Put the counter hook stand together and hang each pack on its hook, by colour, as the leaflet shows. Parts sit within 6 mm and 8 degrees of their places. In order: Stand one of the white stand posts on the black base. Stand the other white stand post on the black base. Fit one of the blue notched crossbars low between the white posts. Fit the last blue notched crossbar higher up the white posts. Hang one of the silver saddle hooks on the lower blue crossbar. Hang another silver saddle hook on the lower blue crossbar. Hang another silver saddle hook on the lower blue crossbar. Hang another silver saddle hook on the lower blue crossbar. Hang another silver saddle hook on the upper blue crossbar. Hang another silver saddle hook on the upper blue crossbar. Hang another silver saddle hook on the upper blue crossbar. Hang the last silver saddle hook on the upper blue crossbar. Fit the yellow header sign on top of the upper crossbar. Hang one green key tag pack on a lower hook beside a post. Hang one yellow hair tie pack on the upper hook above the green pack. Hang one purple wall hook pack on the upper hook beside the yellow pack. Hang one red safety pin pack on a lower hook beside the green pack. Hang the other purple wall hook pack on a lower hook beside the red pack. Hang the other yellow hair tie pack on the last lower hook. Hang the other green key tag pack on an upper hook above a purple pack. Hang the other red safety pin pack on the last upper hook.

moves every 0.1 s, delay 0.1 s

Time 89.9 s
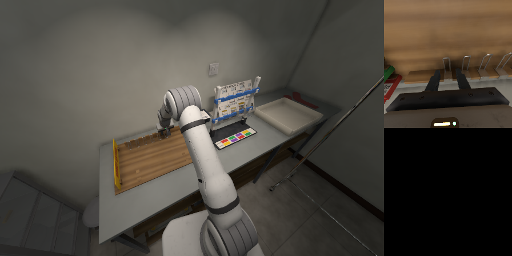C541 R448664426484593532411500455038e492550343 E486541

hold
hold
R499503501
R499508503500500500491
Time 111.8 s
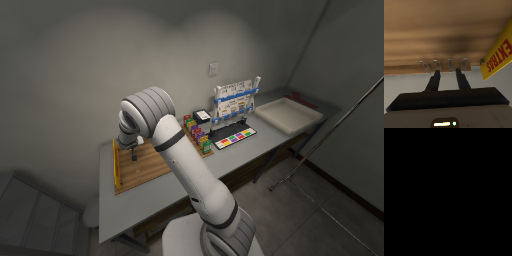C541 R407654390477577560409505459038e472542317 E486541

R465523512504497506500
R479518514502499504500
R491512512
R498505507
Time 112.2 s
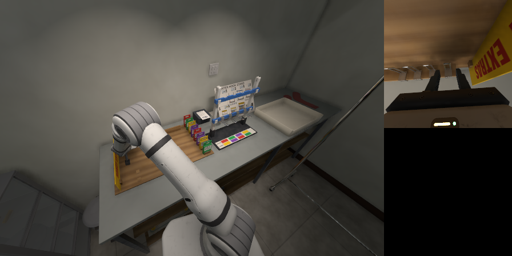C541 R392664393469571563410500456038e462553321 E486541

hold
hold
R501500501
R500503503501499500500
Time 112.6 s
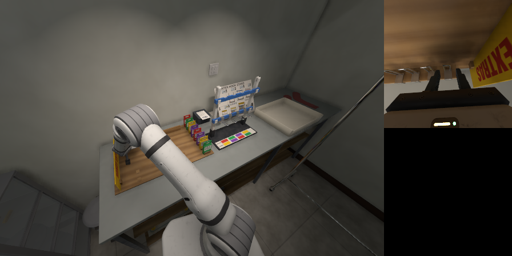C541 R391665395468571563410500456038e461555323 E486541

R498507506501499500491
R496510510
R494512512
R495511510
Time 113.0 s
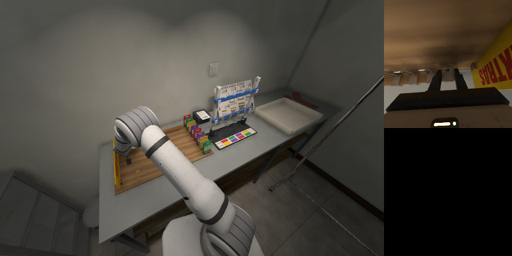C541 R390669398468570563411500455029e460558324 E486541

R497507506
R499503503
hold
R500500500
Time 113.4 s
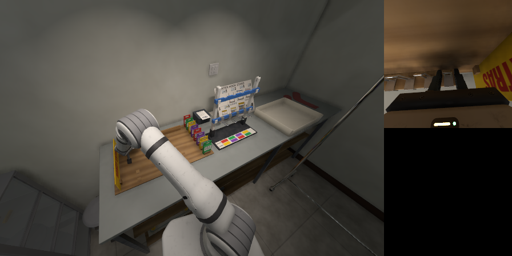C541 R388672401468570564411500455029e458562327 E486541

R500500500500500500470
hold
hold
hold
R500498499
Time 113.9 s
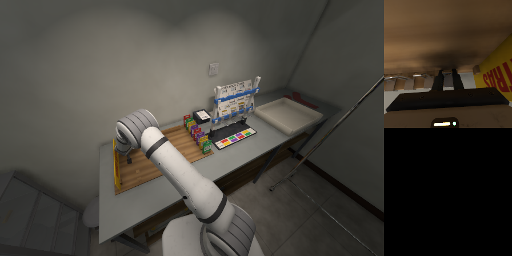C541 R388672401468570563411500455019e458562327 E486541

R500491499
R501481500
R504471500
R509466501500501499500
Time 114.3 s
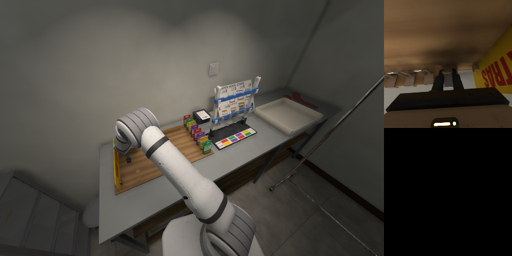C541 R389668401468570564411500455018e460559326 E486541

R523463502499502497500
R538463503498503495500
R548466503497504494500
R552472502496505494500
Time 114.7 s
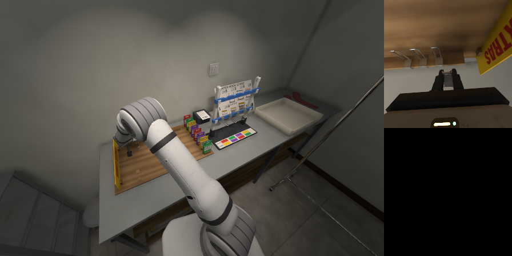C541 R398653402472572563410503457018e468548322 E486541

R554476500495504494500
R556478499495504494500
R557479499495504494500
R557481498495503495500
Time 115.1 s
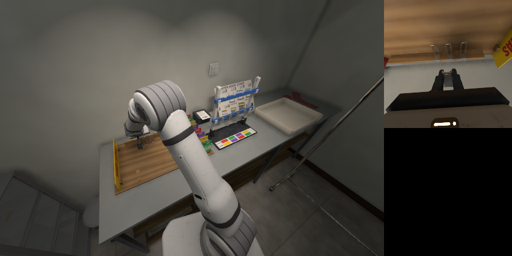C541 R419642402481578560408508462018e482536318 E486541

R557482498495503496500
R558482497495503496500
R557483497495503496500
R557484498495502497500
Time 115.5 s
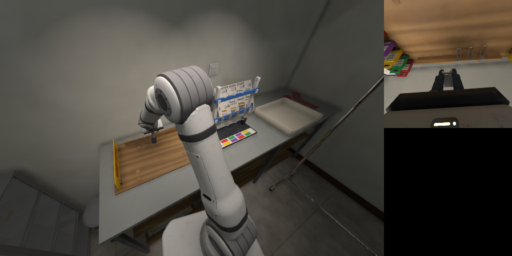C541 R440635402487582556407510464018e496527313 E486541

R557484498495502497500
R557483498495501498500
R557483498495501498500
R557484499496501498500
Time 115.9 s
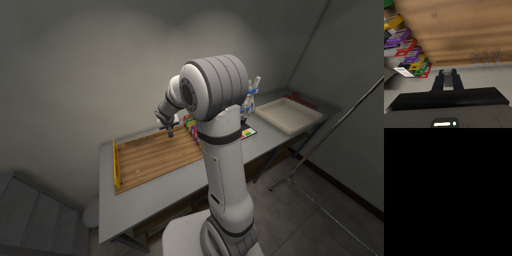C541 R464628401492586551407511466018e508521307 E486541

R556484500496501499500
R556484501
R557483502497500500500
R557484503497500500500
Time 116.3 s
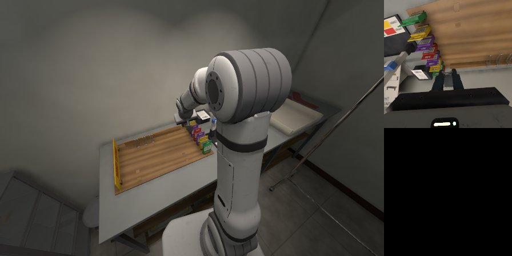C541 R490621401493589545406510467018e519518300 E486541

R556483505498499500500
R555484506499499500500
R555483506499499501500
R555484507
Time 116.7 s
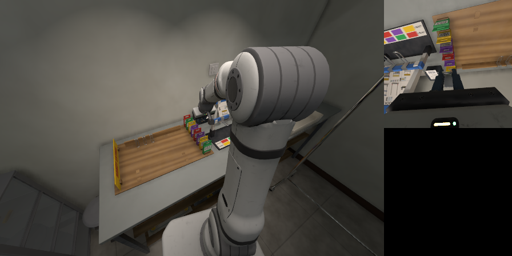C541 R514614403492590542407508465018e525516296 E486541

R555484510500499502500
R555485511501499502500
R555484512502498502500
R554484514502498502500
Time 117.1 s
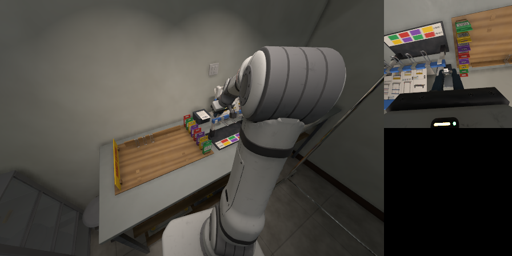C541 R534608406489590542407505464018e530517298 E486541

R553484516503498503500
R553485518504498504500
R552485520504498504500
R551485522505498503500
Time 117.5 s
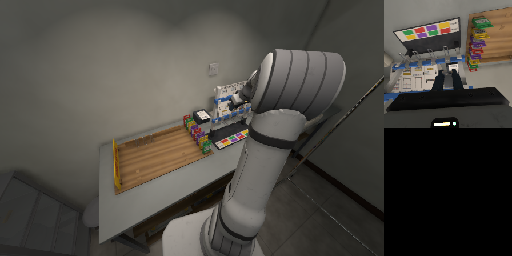C541 R559601413482587545408502461018e538519304 E486541

R550485525506498503500
R549485526507497504500
R548486529507497504500
R546488533508497505500
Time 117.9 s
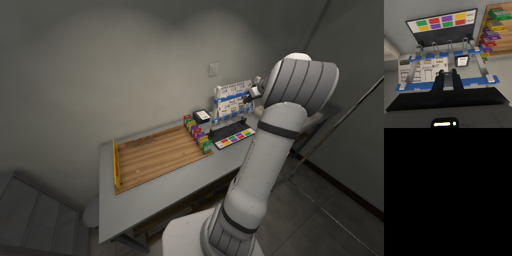C541 R580594424476583551409500458018e549525315 E486541

R542491538509498505500
R537494541509498504500
R523500540508498503500
R509505536506499502500
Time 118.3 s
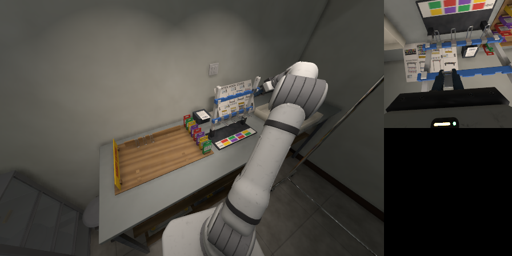C541 R596590437469576558411498454018e564538328 E486541

R499508527
R495507517
R495504508
hold
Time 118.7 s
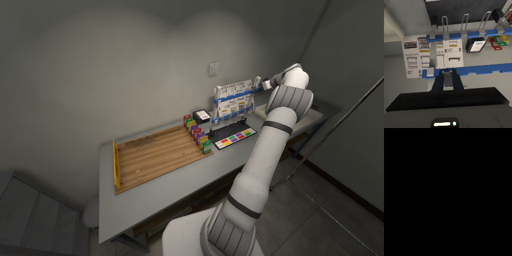C541 R599593451466571562412499453018e568547336 E486541

hold
hold
R500501501
R499503502
R499505503501500499500
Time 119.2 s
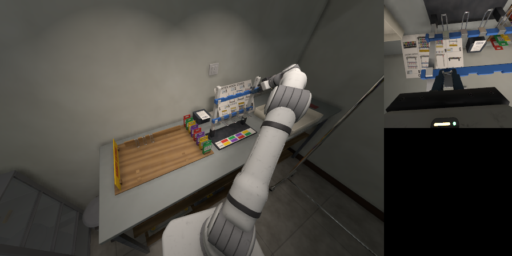C541 R599593452467571562412499453018e568547337 E486541

R499505502
R499504502
R499505501
R499506501
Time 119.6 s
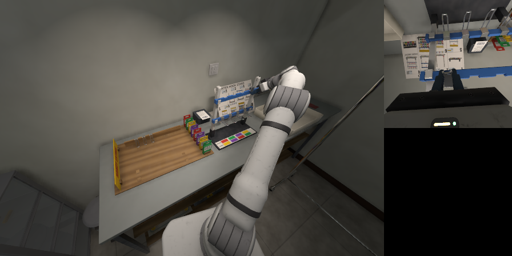C541 R598595452467571563412501453018e568547338 E486541

R500506500
R500505499
R500506499
R500505500
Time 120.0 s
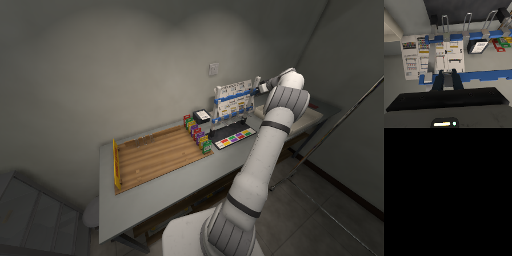C541 R598598453467571563412500453018e568548338 E486541

R500505500
R500505500
R500505499
R500503499
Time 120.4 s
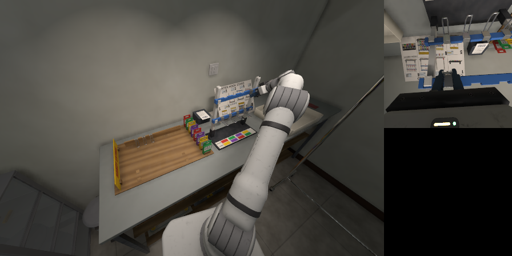C541 R598601453467571563412501453018e568548338 E486541

hold
R500500500
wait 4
R500501500
hold
hold
R500501500499500500517
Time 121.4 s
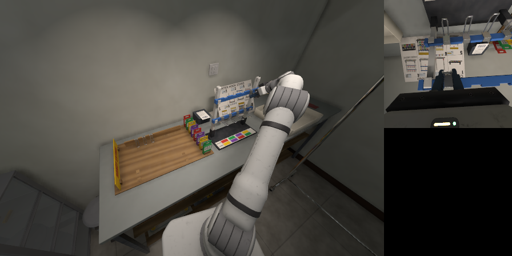C541 R598601453467571563412500453018e568548338 E486541

hold
hold
hold
hold
